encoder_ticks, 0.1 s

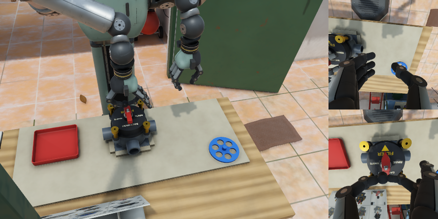R joints 126 8 -119 101 -61 30 90, 496 -11 210, 0 -1 -100, -1 100 -1, 16, tips 0 -18 128, 23 87 141, 0 15 131, -23 87 141. L joints 139 39 -127 118 -70 30 72, 467 223 258, 0 1 -100, -1 100 1, 37, tips 0 28 145, 23 -27 146, 0 -27 146, -23 -27 146. Torso joints 729. Base. Camera 1189 -75 930, -65 20 -73, 25 97 4
3477,2141,695,3191,1349,2393,3073,16,0,-18,128,23,87,141,0,15,131,-23,87,141,3629,2487,598,3388,1247,2395,2872,37,0,28,145,23,-27,146,0,-27,146,-23,-27,146,729,0,0,2048

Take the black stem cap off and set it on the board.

3490,2190,667,3189,1340,2403,3010,1,0,2,114,23,80,144,0,-18,103,-23,80,144,3584,2417,645,3364,1267,2395,2934,38,0,28,145,23,-27,146,0,-27,146,-23,-27,146,729,0,0,2048
